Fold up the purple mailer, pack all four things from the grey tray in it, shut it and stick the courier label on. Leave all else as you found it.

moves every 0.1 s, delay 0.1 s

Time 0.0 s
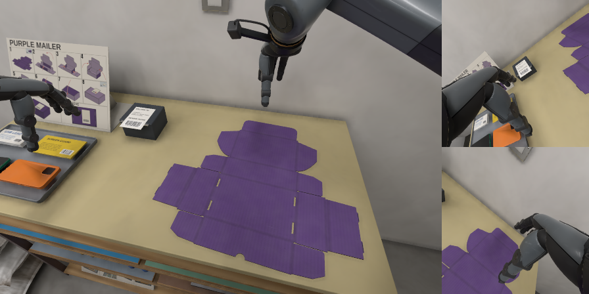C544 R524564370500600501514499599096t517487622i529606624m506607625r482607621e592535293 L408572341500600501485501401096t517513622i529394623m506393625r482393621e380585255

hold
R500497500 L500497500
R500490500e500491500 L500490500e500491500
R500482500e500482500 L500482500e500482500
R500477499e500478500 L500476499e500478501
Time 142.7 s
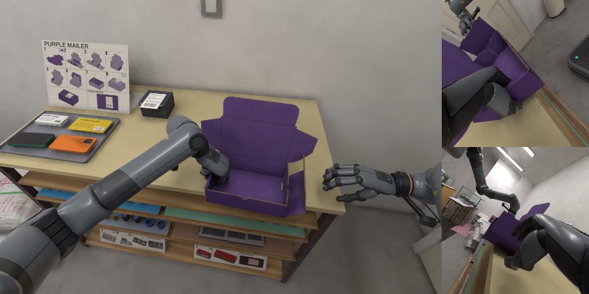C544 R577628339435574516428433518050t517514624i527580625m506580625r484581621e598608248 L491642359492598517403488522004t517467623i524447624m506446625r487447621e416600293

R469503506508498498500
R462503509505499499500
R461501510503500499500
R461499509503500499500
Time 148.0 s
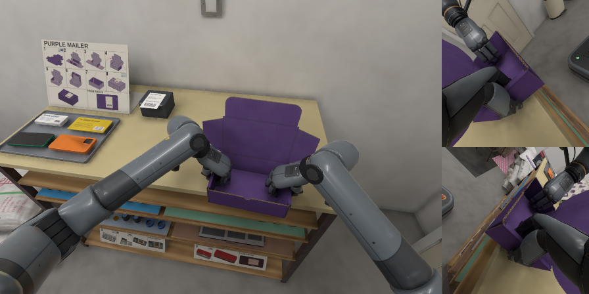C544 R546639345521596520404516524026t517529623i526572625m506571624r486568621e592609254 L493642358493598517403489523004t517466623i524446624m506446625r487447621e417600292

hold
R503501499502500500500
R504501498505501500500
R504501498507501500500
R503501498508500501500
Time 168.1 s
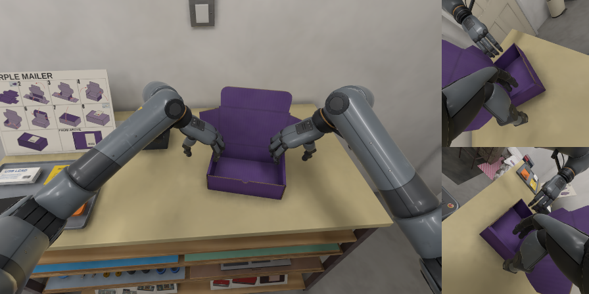C544 R550615360508598518400508500069t517504623i527589625m506590625r484589621e593594275 L481619365492599514400492498071t517496623i528409625m506409625r484410622e409594294

R522486503504483504500 L464500488498482497500t500507499i501494499r499492500
R522485503505483504500 L464499488498482498500
R522486503504483504500 L463499488499481498500
R522486503504483504500e509479507 L463500488499481498500e484505466
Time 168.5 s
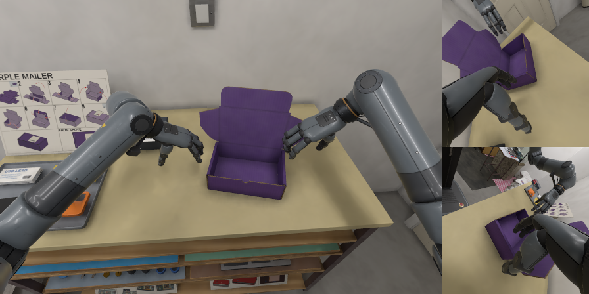C544 R559608362496597525404502474075t516501623i528592625m506593625r483592621e596588277 L465618360493599510405496470096t517509623i529398625m506396625r482397621e398596280

R521486502504484504500e513474506 L463500488499481498500
R519488502504486504500e510477505 L464500488499482498500
R515491502503489503500e506482505 L464500488498482498500
R511493502502492502500e503486505 L464499488498481498500
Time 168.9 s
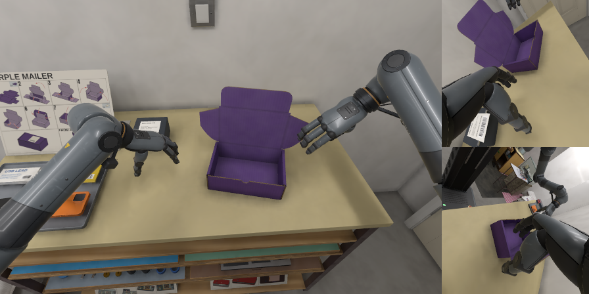C544 R568602363483594528413499451075t516501623i528592625m506593625r483592621e600579280 L448618354494600507417499444096t516510623i529397624m506396625r482396621e391598264

R506496501 L464499488499481498500
L464500488499482498500
L463500488499482498500
L464499488499482498500
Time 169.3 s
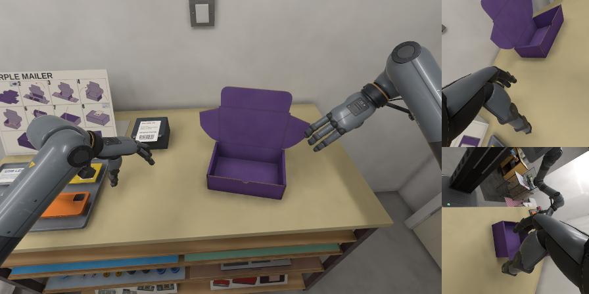C544 R571600364479593529417498445075t516501623i528592625m506593625r483592621e601575282 L430618348497600504439501421096t516510623i529397624m506396625r482396621e389599247

L464499488498481498500
L464500488498481498500
L463500488499481498500
L463499487499482498500
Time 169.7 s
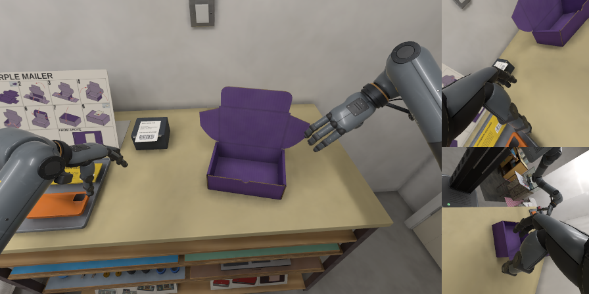C544 R571601364479594529416498445075t516501623i528592625m506593625r483592621e601575282 L414618342500600501465501406096t516510623i529397624m506396625r482396621e390601235

L464499487499482498500
L464500488499481498500
L461502489499482498500
L459505490498483498500
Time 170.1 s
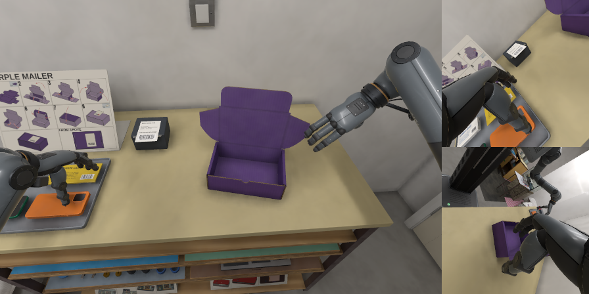C544 R571601364479594529416498445075t516501623i528592625m506593625r483592621e601575282 L400617337503600501489501401096t516510623i529397624m506396625r482396621e392601229

L461513495499488499500
L464521500500494500500
L471521503
L480516503
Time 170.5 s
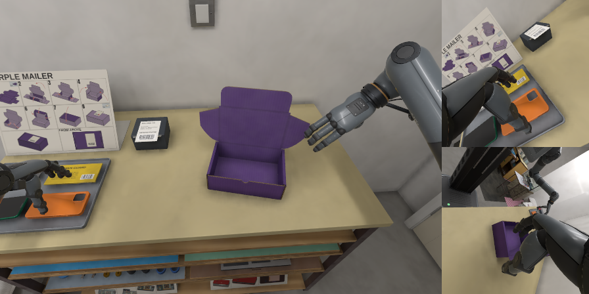C544 R571601364479594529416498445075t516501623i528592625m506593625r483592621e601575282 L381624334506600500508500400096t516510623i529397624m506396625r482396621e394602226

L490509502500500500500
hold
L500499500
hold
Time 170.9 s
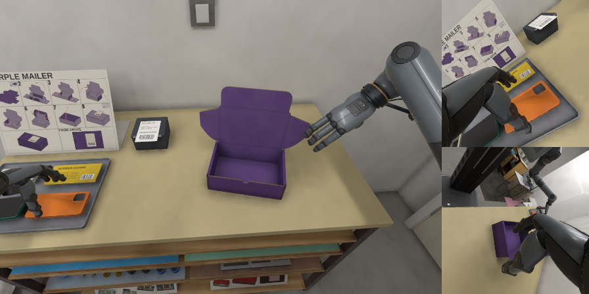C544 R571601364479594529416498445075t516501623i528592625m506593625r483592621e601575282 L377627335506600500508500400096t516510623i529397624m506396625r482396621e394602226

hold
hold
R500499499
R500498498
hold
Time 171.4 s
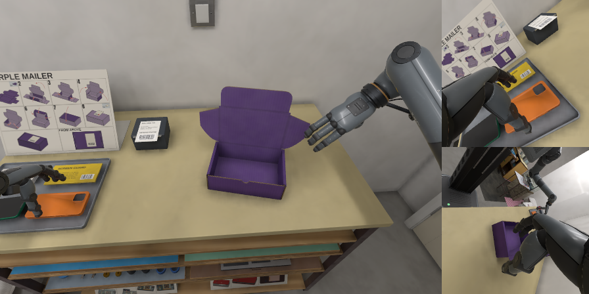C544 R571600363479594529416498445075t516501623i528592625m506593625r483592621e601575281 L377627335506600500508500400096t516510623i529397624m506396625r482396621e394602226

hold
hold
L501510500
L503520500
L503522500
